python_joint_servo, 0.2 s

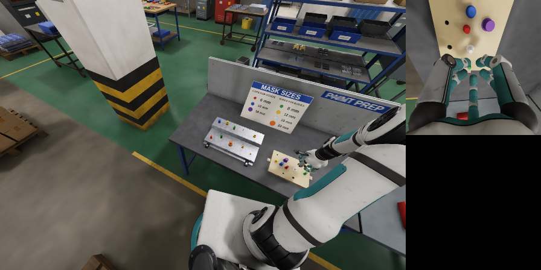R joints 37 32 113 1 26 25, 481 -308 112, 12 -8 -99, 45 -89 13, 27, tips 0 -22 147, 20 -7 146, 13 18 146, -13 17 147, -20 -7 147. Torso joints 789. Base. Camera 13 203 866, 57 14 -81, 24 -97 0
arm.servo_j([0.638, 0.567, 1.973, 0.023, 0.452, 0.442])
arm.gripper.move(0.027)
arm.move_thumb(0.000, -0.022, 0.147)
arm.move_index(0.020, -0.007, 0.146)
arm.move_middle(0.013, 0.018, 0.146)
arm.move_ring(-0.013, 0.017, 0.147)
arm.move_little(-0.020, -0.007, 0.147)
torso.move(0.789)
base.move(0.000, 0.000, 0.000)

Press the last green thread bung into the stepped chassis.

arm.servo_j([0.699, 0.692, 1.806, 0.002, 0.609, 0.427])
arm.gripper.move(0.028)
arm.move_thumb(0.000, -0.021, 0.147)
arm.move_index(0.021, -0.006, 0.147)
arm.move_middle(0.013, 0.018, 0.147)
arm.move_ring(-0.013, 0.018, 0.147)
arm.move_little(-0.020, -0.006, 0.147)
